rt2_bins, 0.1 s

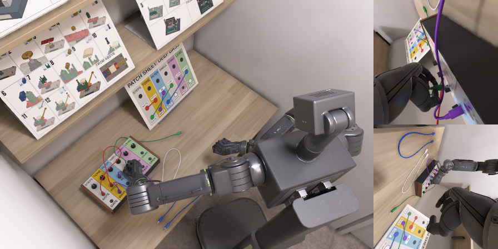R 336 123 980, 88 32 -36, -33 94 3, 12, tips 14 22 90, 14 57 92, 6 37 62, -9 33 56, -18 33 50. L 389 544 886, 62 70 -37, -76 65 -5, 0, tips 9 -29 90, 16 -46 92, 5 -38 53, -8 -36 47, -19 -36 42. Base. Camera -187 516 2187, 46 -21 -86, -32 -95 6

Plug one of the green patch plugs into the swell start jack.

0 128 128 128 128 128 128 216 128 128 128 128 128 128 128 128 128 128 128 128 128 128 128 128 128 128 128 128 128 255 128 128 128 128 128 128 128 128 128 128 128 128 128 128 128 128 128 128
